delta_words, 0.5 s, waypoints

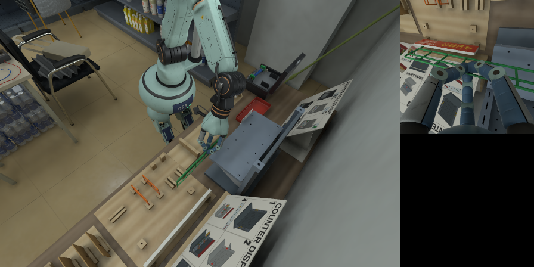R 58 625 368, -20 92 -34, 92 29 25, 0, tips 0 -4 146, 6 4 146, -5 4 146. Base. Camera 898, 4 82 57, 100 -5 0

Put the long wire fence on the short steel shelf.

R right 128 up 2 away 145 tipaway 0 open 38t500527481i470482472m531481470
